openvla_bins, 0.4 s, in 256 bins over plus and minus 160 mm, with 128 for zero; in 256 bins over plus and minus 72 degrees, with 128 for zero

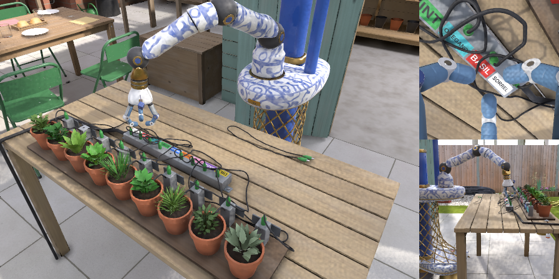R -256 -58 1178, -6 86 50, -96 -19 22, 33, tips 0 -24 132, 21 12 133, -21 12 133. Base. Camera 736, -1 -81 -58

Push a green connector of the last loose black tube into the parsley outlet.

129 127 127 128 128 128 59 128 128 128 128 128 128 128 128 128 128 128 128
